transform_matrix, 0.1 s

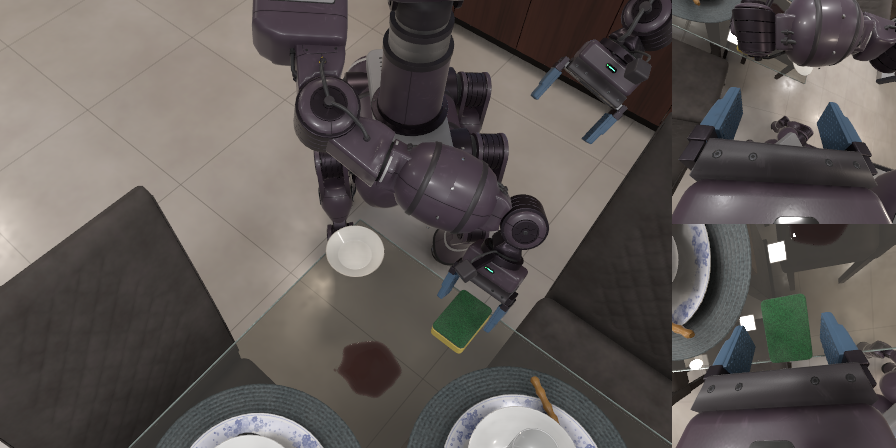R 707 -12 72, 42 -42 -80, -71 -71 0, 82. L 502 132 305, 43 -65 -63, -60 -72 34, 94. Camera 1136 -263 1038, -53 3 -85, 7 100 0
right matrix: 0.569 -0.706 0.421 0.707 -0.569 -0.708 -0.419 -0.012 0.593 -0.001 -0.805 0.072; gripper: 0.082
left matrix: 0.677 -0.600 0.428 0.502 -0.230 -0.724 -0.650 0.132 0.699 0.341 -0.628 0.305; gripper: 0.094

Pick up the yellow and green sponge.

right matrix: 0.569 -0.705 0.422 0.712 -0.569 -0.709 -0.417 -0.018 0.593 -0.003 -0.805 0.047
left matrix: 0.676 -0.600 0.428 0.502 -0.230 -0.724 -0.651 0.132 0.700 0.341 -0.628 0.306
